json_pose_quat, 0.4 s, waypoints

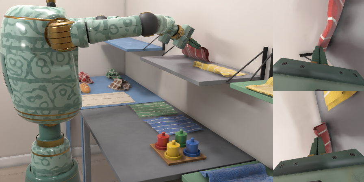R 725 -89 1220, 86 -3 -51, -50 5 -86, 2. L 732 80 1225, 86 -7 -50, -50 2 -87, 2. Base. Camera -169 -1397 1408, 38 89 -26, 92 -39 1
{"right": {"position": [0.725, -0.089, 1.220], "rotation": [0.350, -0.592, 0.635, -0.353], "gripper": 0.002}, "left": {"position": [0.732, 0.080, 1.225], "rotation": [0.336, -0.594, 0.630, -0.370], "gripper": 0.002}, "base": [0.000, 0.000, 0.000]}

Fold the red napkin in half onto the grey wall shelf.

{"right": {"position": [0.703, -0.088, 1.198], "rotation": [0.325, -0.604, 0.649, -0.327], "gripper": 0.000}, "left": {"position": [0.709, 0.081, 1.203], "rotation": [0.313, -0.607, 0.643, -0.347], "gripper": 0.000}}
